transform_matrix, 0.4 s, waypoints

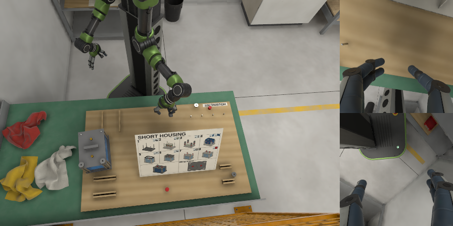R 123 -216 750, 1 -1 -100, 100 0 1, 126, tips 0 -75 146, 12 74 147, -12 74 147. L 218 460 939, 1 -1 -100, 77 -64 1, 50, tips 0 34 145, 12 -33 147, -12 -33 146. Base. Camera 662 734 2075, -36 -20 -91, -60 80 7
right matrix: -0.002 1.000 0.008 0.123 1.000 0.002 -0.008 -0.216 -0.008 0.008 -1.000 0.750; gripper: 0.126; thumb: 0.000 -0.075 0.146; index: 0.012 0.074 0.147; middle: -0.012 0.074 0.147
left matrix: 0.644 0.765 0.008 0.218 0.765 -0.644 -0.010 0.460 -0.003 0.013 -1.000 0.939; gripper: 0.050; thumb: 0.000 0.034 0.145; index: 0.012 -0.033 0.147; middle: -0.012 -0.033 0.146
base: 0.000 0.000 0.000

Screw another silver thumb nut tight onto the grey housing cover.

right matrix: 0.000 1.000 -0.002 0.131 1.000 0.000 0.005 -0.226 0.005 -0.002 -1.000 0.746
left matrix: 0.644 0.765 -0.004 0.229 0.765 -0.644 0.003 0.448 0.000 -0.005 -1.000 0.942; index: 0.012 -0.033 0.146; middle: -0.012 -0.034 0.146
base: -0.027 0.030 0.085
